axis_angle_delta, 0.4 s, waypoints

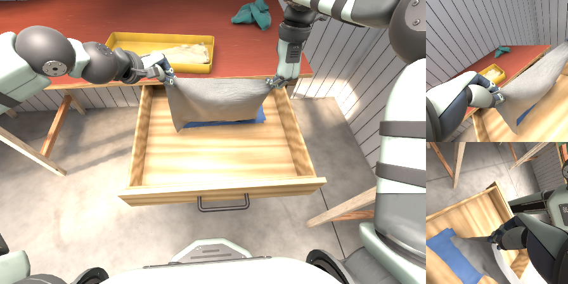R 541 -204 993, 39 17 -90, -91 -8 -41, 0, tips 11 45 101, 17 34 102, 3 45 106, -11 38 102. L 545 71 996, 4 -44 -90, -97 20 -15, 0, tips 12 -37 104, 18 -42 106, 3 -39 106, -11 -38 102. Base. Head -4 58. Camera 124 -4 1369, 53 -4 -85, -7 -100 0

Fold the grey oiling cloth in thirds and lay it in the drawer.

right position: -2.3 0.0 -1.1; rotation: 0.30 0.95 0.02 0.2; thumb: 0.7 2.7 -2.1; index: -0.3 -1.7 -1.2; middle: 0.1 -1.5 -0.8; ring: 0.0 0.1 0.0
left position: -2.2 0.0 -1.2; rotation: 0.76 0.18 -0.63 0.1; thumb: 0.7 -3.8 -2.7; index: -0.4 2.5 -1.4; middle: 0.1 1.4 -0.9; ring: 0.0 0.0 0.0
base: 0.0 0.0 0.0
